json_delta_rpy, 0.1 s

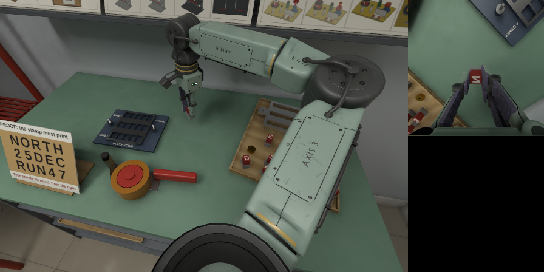R 707 166 908, -1 -1 -100, 73 68 -1, 21. Base. Head 12 49. Camera 232 16 1340, 64 14 -76, 21 -98 0

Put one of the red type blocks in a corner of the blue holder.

{"arm": {"position": {"x": 0.8, "y": 27.0, "z": -0.4}, "rotation": {"roll": 0.1, "pitch": 0.0, "yaw": -6.4}, "grip": 0.13}}
